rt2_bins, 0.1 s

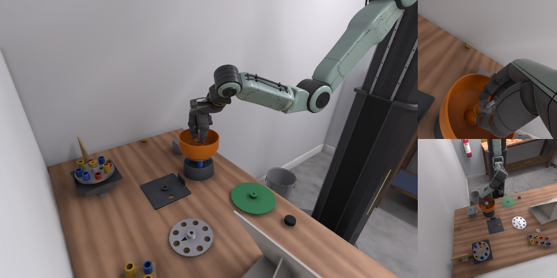R 696 -82 1016, 1 1 -100, 13 -99 0, 18, tips 19 38 148, 31 77 150, 7 72 149, -13 52 67. Base. Camera 922 595 1401, -32 -82 -48, -94 34 3

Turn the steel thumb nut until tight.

0 128 128 128 128 128 106 248 128 128 128 128 128 128 128 128 128 128 128 128 128 128 128
